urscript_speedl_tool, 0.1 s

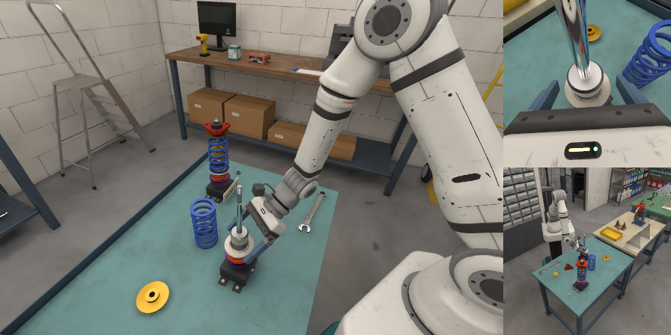R -15 530 392, -67 66 -33, -44 0 90, 98. Camera 652, 2 59 81, 100 -3 0

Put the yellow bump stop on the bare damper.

speedl(in_tool([-0.011, -0.003, -0.024, 0.00, 0.00, 0.00]), a=5)
rq_move(28)
